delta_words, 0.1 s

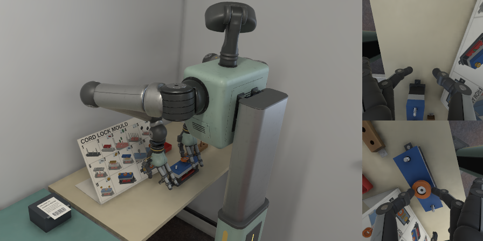R 92 904 1448, -2 100 1, 55 2 -84, 34, tips 0 -26 145, 23 101 130, 0 26 147, -23 102 130. L -44 924 1287, 0 100 0, -80 0 60, 42, tips 0 30 145, 23 -102 129, 0 -29 147, -23 -100 131. Base. Camera 1018, 3 44 90, 100 -8 0

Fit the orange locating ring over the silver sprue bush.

R up 1 open 8t500493500i500502498m500504499r500500500 L right 0 open 1t500500500i500500500m500500500r500497497 B500500500
